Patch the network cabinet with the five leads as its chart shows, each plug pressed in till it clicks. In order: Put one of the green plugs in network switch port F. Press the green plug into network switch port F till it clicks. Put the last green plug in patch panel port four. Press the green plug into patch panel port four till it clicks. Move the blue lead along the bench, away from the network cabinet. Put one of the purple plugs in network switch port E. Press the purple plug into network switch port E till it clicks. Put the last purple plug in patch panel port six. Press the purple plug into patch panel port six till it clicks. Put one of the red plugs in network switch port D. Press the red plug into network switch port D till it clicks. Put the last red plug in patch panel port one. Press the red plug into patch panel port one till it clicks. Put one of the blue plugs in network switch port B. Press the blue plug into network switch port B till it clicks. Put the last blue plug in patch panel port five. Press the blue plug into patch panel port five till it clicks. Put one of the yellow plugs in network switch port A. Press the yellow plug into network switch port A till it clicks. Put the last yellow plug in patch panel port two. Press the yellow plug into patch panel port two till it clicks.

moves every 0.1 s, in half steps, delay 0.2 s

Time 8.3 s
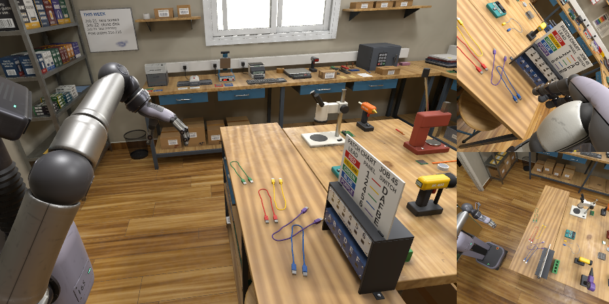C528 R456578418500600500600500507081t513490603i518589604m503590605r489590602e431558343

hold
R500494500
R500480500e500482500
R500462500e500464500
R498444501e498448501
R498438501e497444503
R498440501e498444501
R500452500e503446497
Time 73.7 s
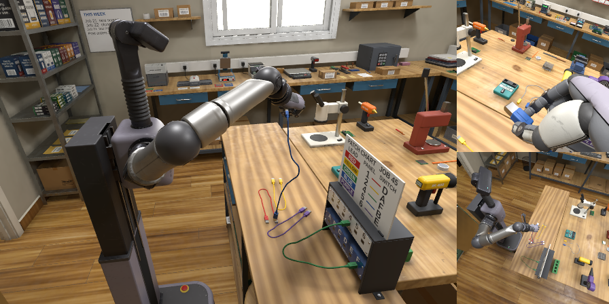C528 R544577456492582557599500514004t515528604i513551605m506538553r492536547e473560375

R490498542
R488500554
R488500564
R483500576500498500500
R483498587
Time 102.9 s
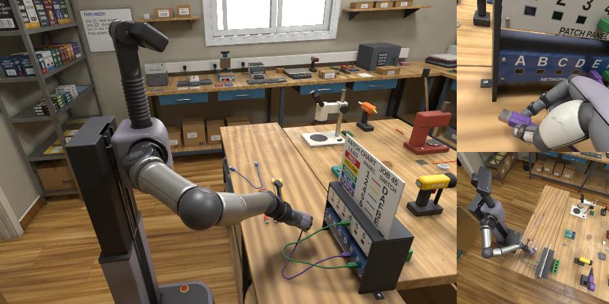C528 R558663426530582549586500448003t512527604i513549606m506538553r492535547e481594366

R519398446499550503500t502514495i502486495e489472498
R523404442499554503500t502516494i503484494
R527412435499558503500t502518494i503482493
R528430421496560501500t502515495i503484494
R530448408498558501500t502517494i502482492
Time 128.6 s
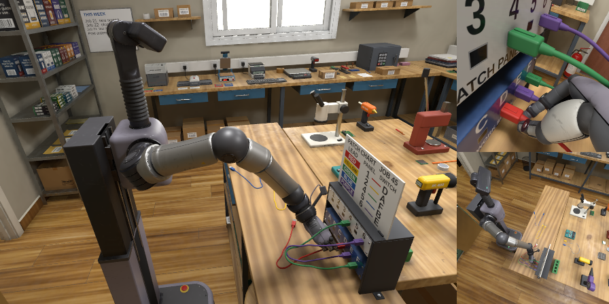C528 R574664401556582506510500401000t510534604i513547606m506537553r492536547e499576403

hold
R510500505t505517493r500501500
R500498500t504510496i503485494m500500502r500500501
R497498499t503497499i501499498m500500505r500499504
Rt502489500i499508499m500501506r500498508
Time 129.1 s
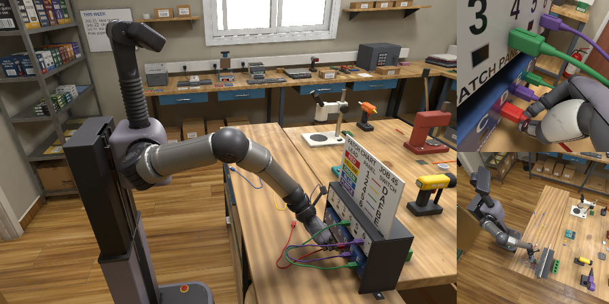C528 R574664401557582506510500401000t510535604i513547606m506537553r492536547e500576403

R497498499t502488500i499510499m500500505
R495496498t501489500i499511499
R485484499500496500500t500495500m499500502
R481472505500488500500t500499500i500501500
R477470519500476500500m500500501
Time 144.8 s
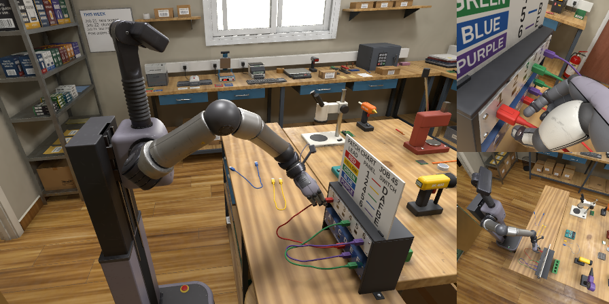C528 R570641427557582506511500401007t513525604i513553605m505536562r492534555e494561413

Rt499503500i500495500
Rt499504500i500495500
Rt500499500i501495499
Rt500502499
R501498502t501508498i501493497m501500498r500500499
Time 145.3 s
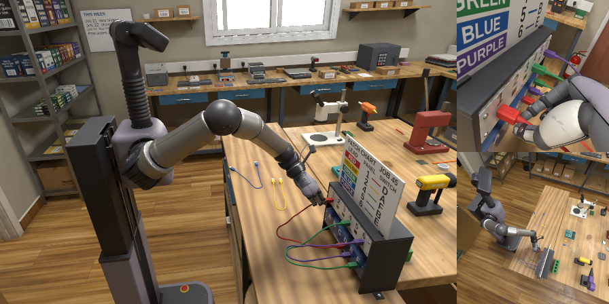C528 R570641427557582506511500401000t512529605i514546606m505536563r492534555e494561413

R504498505m501500497r500500497
R507498508t501508498i501493497
R512498508t501508498m500500497
R514498510t502509497i502490496m500500497r500500498
R516498509t502510497i502488496r500500498
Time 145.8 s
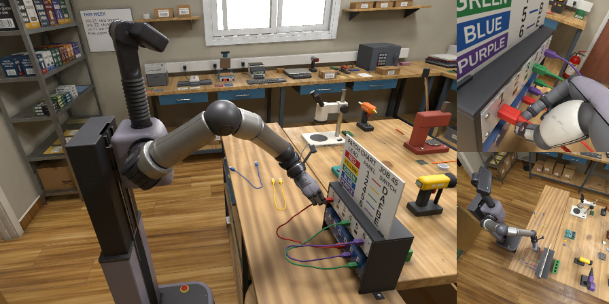C528 R571641427557582506511500401000t512530604i514545605m506536560r492534553e494562413

R519498512t503512496i503487495m500500497r500500498
R522500513t503513495i503485494r500500498
R526500514t503515494i503483492m500500497r500500498
R533498515i500482492r500501498
R534498517i501483492m500500498
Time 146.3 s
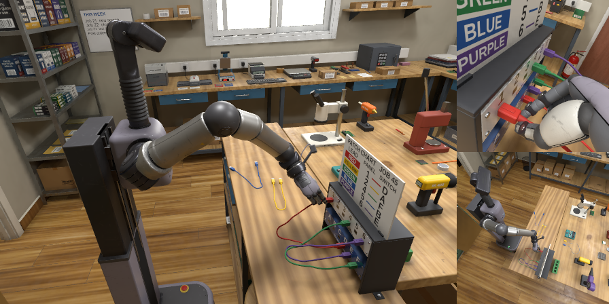C528 R570641427556583505510500400000t512531604i517545606m506537556r492534550e495563414

Rm500501498r500501499
hold
hold
R513500506t504512496i503484493m500500501
R500498500t503503499i501495497m500499504r500500503
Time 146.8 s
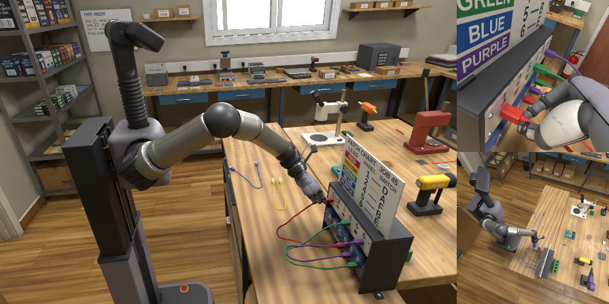C528 R571641428556583505510500400000t510533603i514546606m506538553r492535548e496564415

R497498499501496497500t503493501i500506499m500499508r500500505
R498498501t502490501i499511500m500500505r500500506
R497496499t502489501i499512500m500500503r500499505
R493494498t500493501i499510501m500500502
R486480503500498500500t500498500i500503500
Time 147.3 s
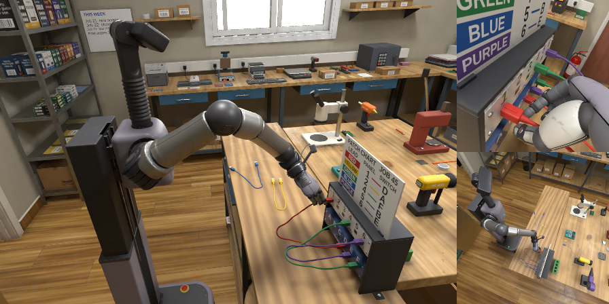C528 R571641428557582506511500401007t513526604i513553605m506537559r492535553e494562413

R480466514500494500500i500499500
R473460536500486500500m499500502
R465468560500476500500
R460486587500466500500
R457504608500460500500
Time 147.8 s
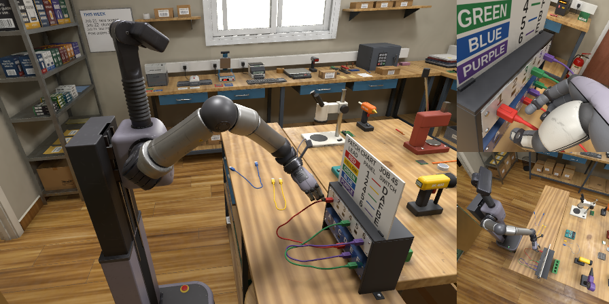C528 R568636430556582509516500401012t513522604i513557605m505536562r492534555e492559412

R456518618500456500500
R458528622500454500500
R458536624500452500500
R458540624500452500500
R460540623500452500500
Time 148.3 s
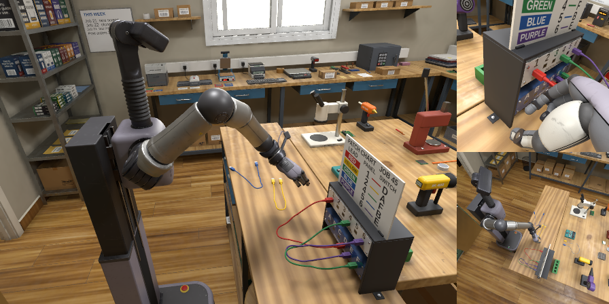C528 R559639453551582525544500410012t513522604i513557605m505536562r492534555e490556418

R460542622500452500500
R458542622502452499500
R457542620502454499500
R458540622502454499500
R458540622500454500500
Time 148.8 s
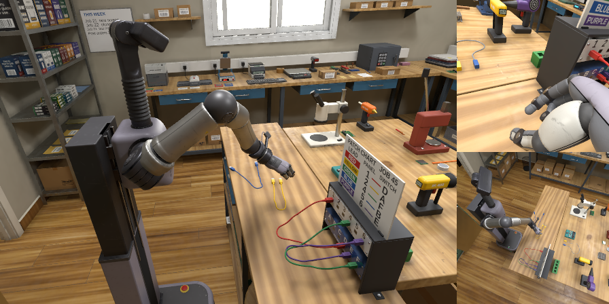C528 R551648480540582541573500431012t513522604i513557605m505536562r492534555e492560429

R458540622500454500500
R458538622500454500500
R458538622500454500500
R458536624500452500500e515562539
R460538623500454500500e523580528
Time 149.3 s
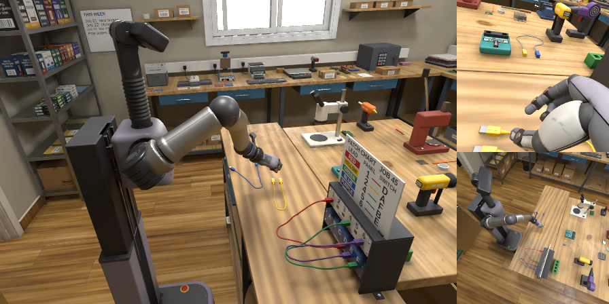C528 R542656506524582552591500459012t513522604i513557605m505536562r492534555e494568441

R461538621502454499500e525590521
R464538616502458499500e520598520
R466538609502462499500e514602520
R471538594500468500500e509604518
R476538579500474500500e499594522
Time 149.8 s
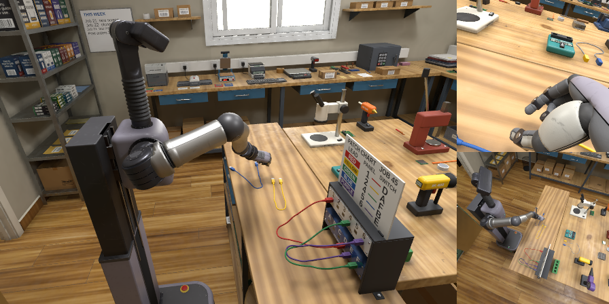C528 R533665532505582557600500491012t513522604i513557605m505536562r492534555e498584449

R483538558500480500500
R487534541502488499500e492566514
R492524524e495550504
hold
hold
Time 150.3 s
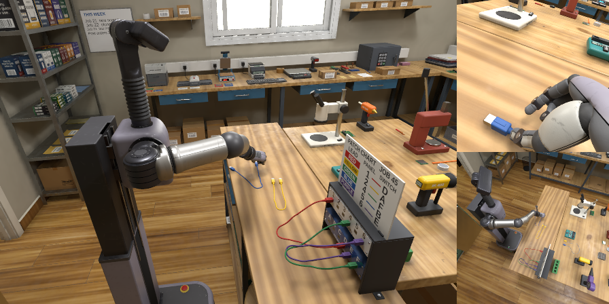C528 R529673547496582557600500507012t513522604i513557605m505536562r492534555e498602453

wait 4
R499500498
hold
R499500496
R499500498
hold
hold
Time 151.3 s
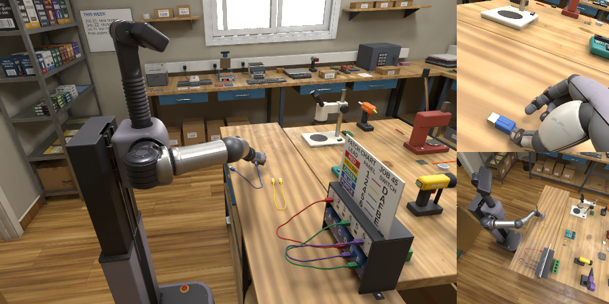C528 R529674547496582557600500507012t513522604i513557605m505536562r492534555e497606453

hold
R498508511e494518507
R496516523e487536516
R494524525e484544519
R497524520e484540514
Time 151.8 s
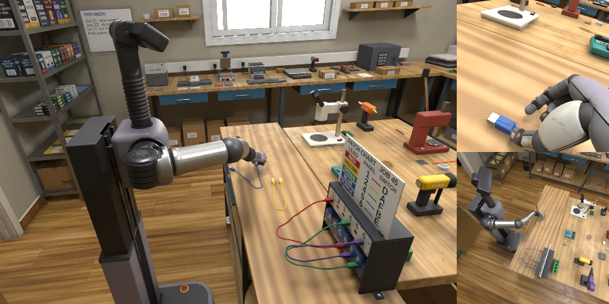C528 R529674548496582557600500507012t513522604i513557605m505536562r492534555e497606453

R498524511e488536507
R500520504e491528505
R498514501e495518504
R498506501500502500500e496510501
R498504501
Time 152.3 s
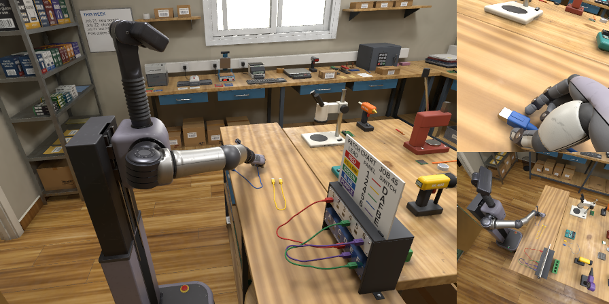C528 R529679551496582557600500507012t513522604i513557605m505536562r492534555e494615456

Rt499504499i500496499
Rt500511497i501489497m500500498r500500498
Rt500517495i502484495m500500497
Rt500516495i502485495r500500497
Rt500514496i502487496m500500497
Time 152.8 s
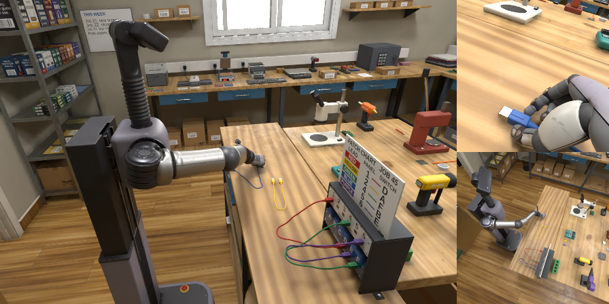C528 R529680551496582557600500506004t514527603i513551604m505536561r492534554e494616456

Rr500500498
Rt500515495i502486495m500500497r500500498
Rt500516494i502485494r500500498
Rm500500497r500500498
hold
Ri503485494m500500498r500500498
R499500498
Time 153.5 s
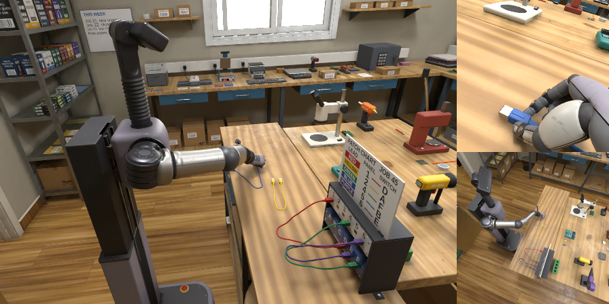C528 R529680551496582557600500506002t514529603i513550604m505536555r492534550e494616456

R501486491m500501498r500501498
R502470478500502500500
R509458454500508500500t500513496i501487496
R512456427500512500500t501507498i500493498r499501499
R517464406500516500500t501505499i500495498
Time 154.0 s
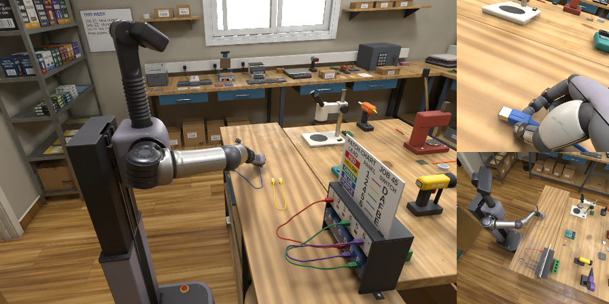C528 R529677549497582557600500506002t513529603i514550604m505537553r492535547e495614454

R518472393500518500500i501493498
R520480388500520500500t501509497i501491497r500501500e533476409
R519484384498522501500t501511496i502490496e526482409
R519486384498524501500t501513496i502488496
R519488384498526501500t502515495i503486495
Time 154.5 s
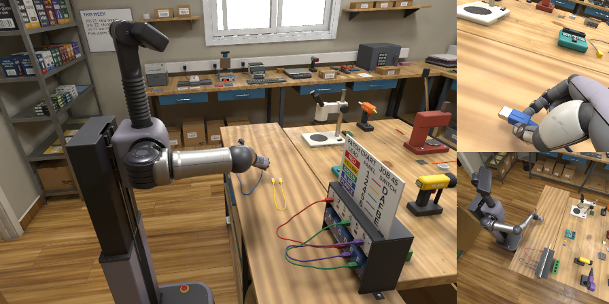C528 R533671529504582557600500493003t513528604i513550604m505537553r491536547e503606438

R520490386498528501500t502516494i503485494
R518492387498530501500
R518492387498532501500t502517494i502483493e500488419
R518492387498532501500t501511497i499488496e496490420
R520492386498536501500t502513496i499486495e493492424
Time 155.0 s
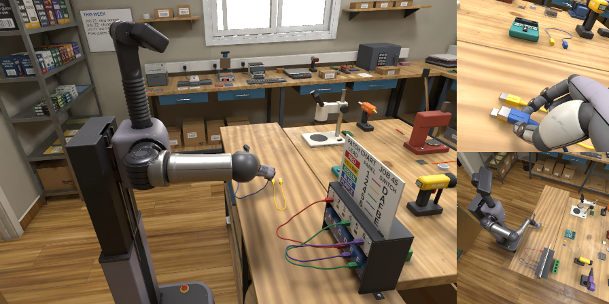C528 R537669504515582555596500474002t514529603i516550605m505537553r491537547e506602420

R520492386498538501500t502511496i498488495e491492429
R520492386498540501500t502507498i501493498
R520490388498542501500t501507498i501494498
R523490389498544501500t500507498
R526490390498548501500
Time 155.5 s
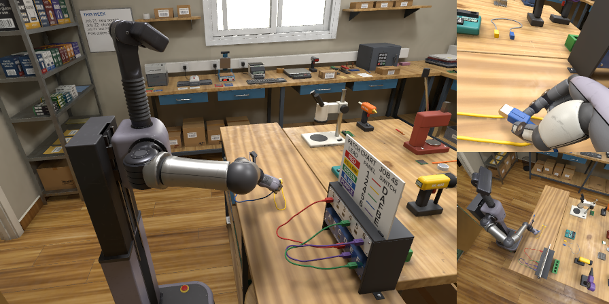C528 R542667480528583548586501449003t515528604i513550605m505537553r491537547e505601404

R531490393498550501500
R536486395498554501500e486498462
R546484400498556501500e489504470
R555482405498560501500
R562484409498560501500
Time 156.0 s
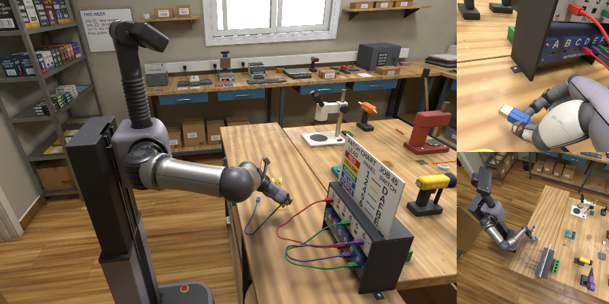C528 R549665456543583535563500422003t515528604i513551605m505537553r491537547e501599393

R566484412498558501500
R558486408498550501500
R548488405500542500500
R536494406499532498500
R528500413499524498500t499508498i501492498
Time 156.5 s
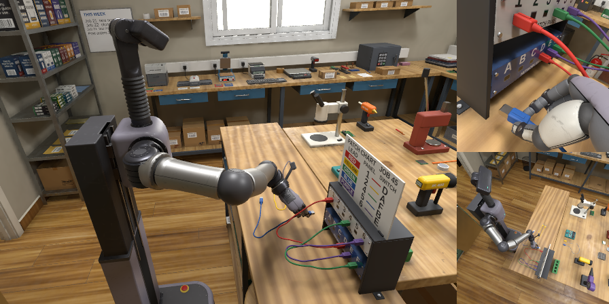C528 R562662435552584514526500403003t515528604i513551605m505537553r491537547e500599391

R520506428499516498500
R515508443
R509506467500504500500
hold
hold
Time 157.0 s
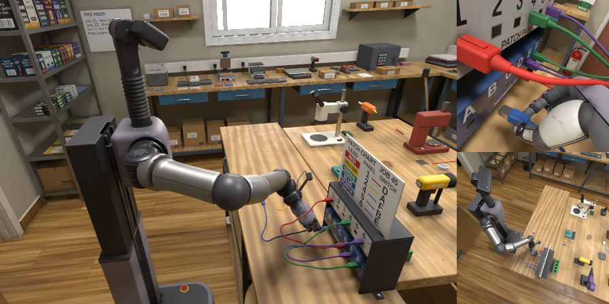C528 R567663419554584507512500401003t514528604i513551605m505537553r491537547e498599386

hold
hold
hold
R497498503
R498498505
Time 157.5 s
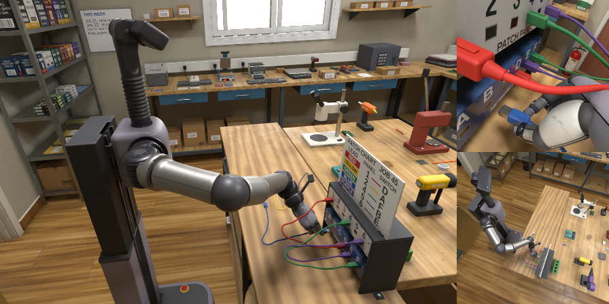C528 R568663417554584506511500401003t514528604i513551605m505537553r491537547e497599385

hold
hold
hold
hold
hold
hold
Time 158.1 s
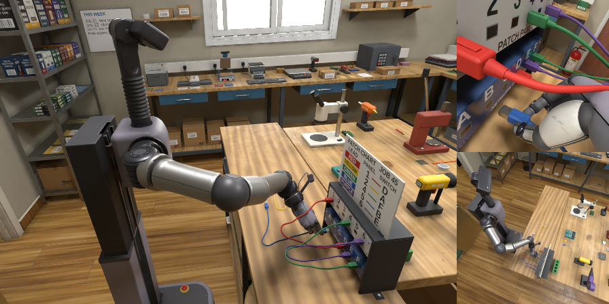C528 R568663418554584506511500401003t514528604i513551605m505537553r491537547e497599385

R504498505495498498500
R508498505491496493500
R514498508488496490500
R513498506490496491500
R512498504493498494500
R510498503
R510498503
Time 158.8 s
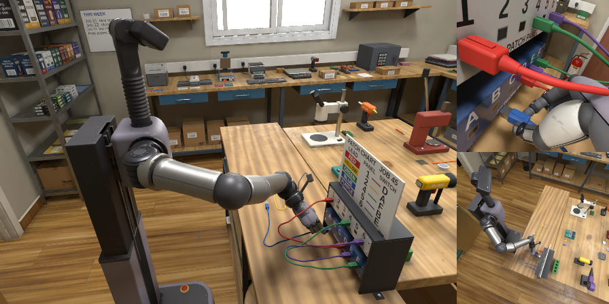C528 R570663418558581503513494401003t514528604i513551605m505537553r491537547e499599387

R508498505
R511498507
R511498507
R512498508
R514498508t501510497i502490497
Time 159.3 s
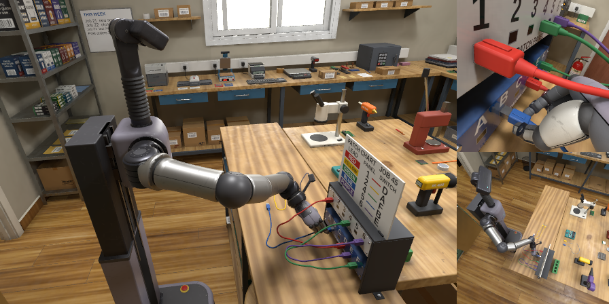C528 R572663419559581502514493401003t513529604i513551605m505537553r491537547e499600389

Rt502511496i502488495
Rt502513495i502486494
Rt503514495i503484494
Rt503516494i503482493
Ri504481493
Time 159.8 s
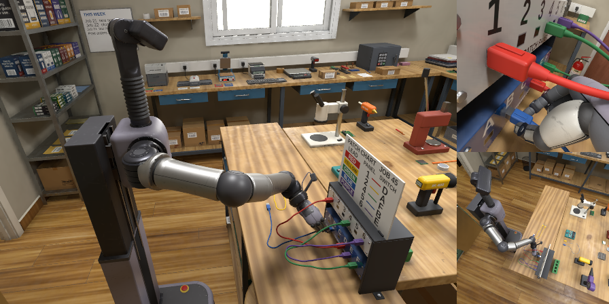C528 R574663419559581502513493401002t512530604i513551605m505537553r491537547e500600391

Rt504516494
R503498503t502508498i501490497
R501498502t499499500i492498499
R499498503t499498500i491501499
Rt500497500i496502499
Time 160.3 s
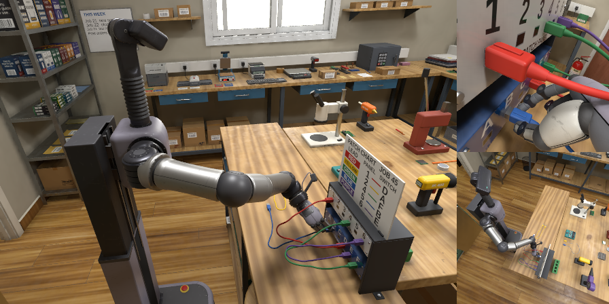C528 R574663419559581502513493401002t513530604i520552606m505537553r491537547e500600391

R493500498t500497500i498503500
R489498498503502501500i499503500
R484498497507502502500t500497500m500500502r500499502
R484498497508502504500t501497501m500499504r500498505
R483500495508502504500r500498505
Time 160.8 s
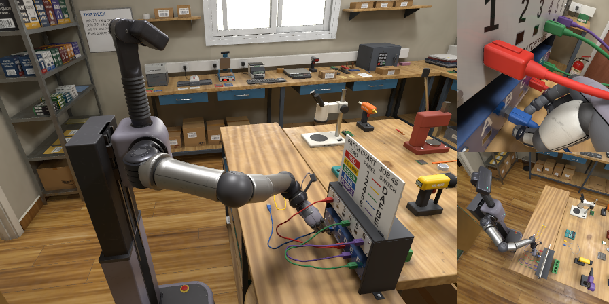C528 R573663419559581502513494401008t512526604i513555605m505537553r491537547e500600390

R483500495508502504500t500498500m500500506r500498505
R484500497507502502500r500499504
Rt500499500m500500503
Rm500500502r500500502
Rm500500502
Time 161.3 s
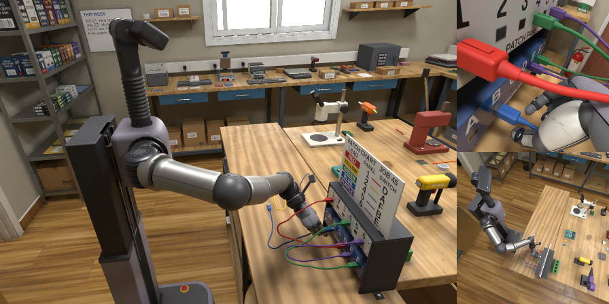C528 R570664418557582506512499401011t512523604i513557605m505537559r491534554e498599387

hold
Rm500500502
Rt500504500i500496500
Rt500505500i500495500
Rt500505500i500495500
Rt500505500i501495500
Rt500505500i501495500
